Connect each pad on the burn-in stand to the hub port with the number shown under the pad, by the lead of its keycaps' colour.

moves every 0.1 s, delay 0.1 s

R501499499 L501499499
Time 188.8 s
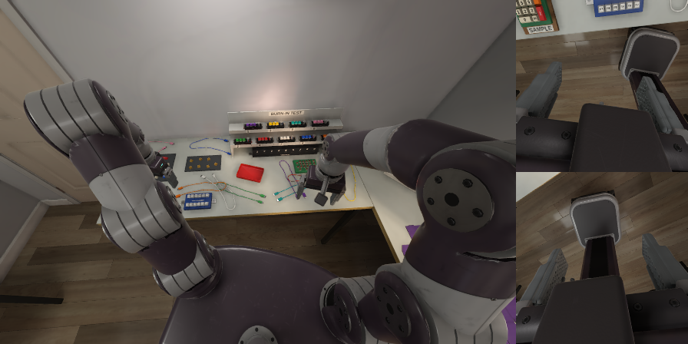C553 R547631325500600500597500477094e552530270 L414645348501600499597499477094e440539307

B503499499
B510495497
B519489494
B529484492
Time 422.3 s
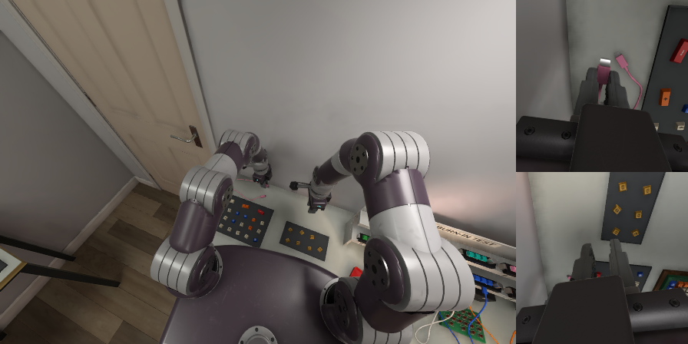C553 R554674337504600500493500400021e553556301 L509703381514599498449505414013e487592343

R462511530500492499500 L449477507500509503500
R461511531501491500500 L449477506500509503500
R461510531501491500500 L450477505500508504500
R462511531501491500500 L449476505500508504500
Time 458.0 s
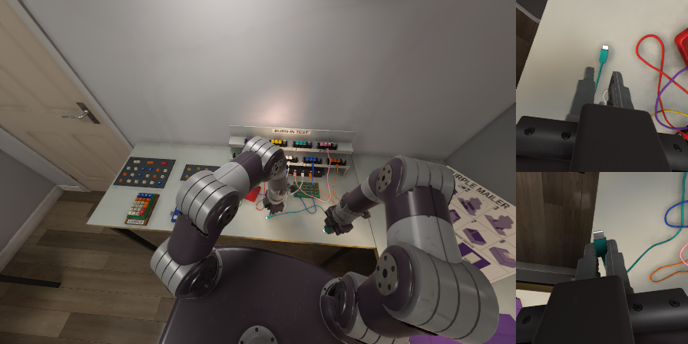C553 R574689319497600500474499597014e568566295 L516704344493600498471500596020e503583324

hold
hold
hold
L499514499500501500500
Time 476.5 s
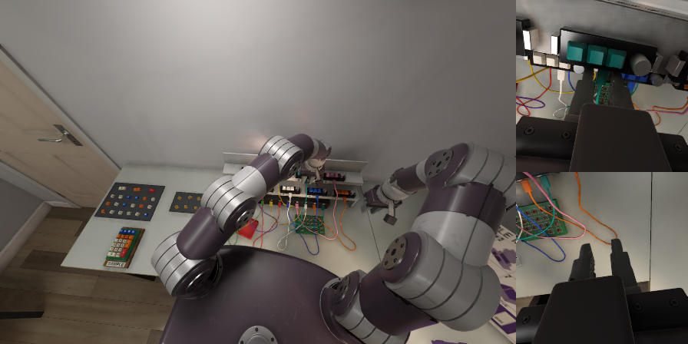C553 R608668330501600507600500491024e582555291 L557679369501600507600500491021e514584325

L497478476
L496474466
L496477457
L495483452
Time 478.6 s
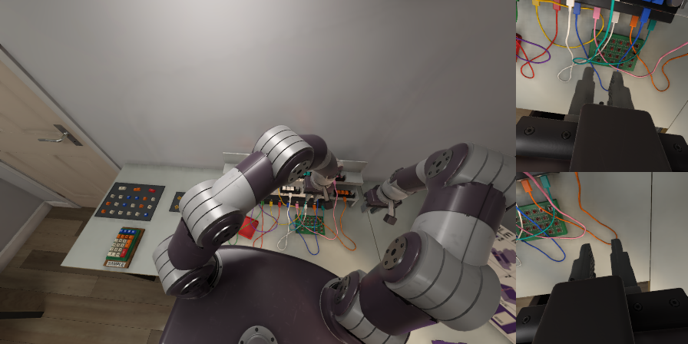C553 R608667330501600507600500491024e582555291 L554667341500600506600501491021e512562309

done
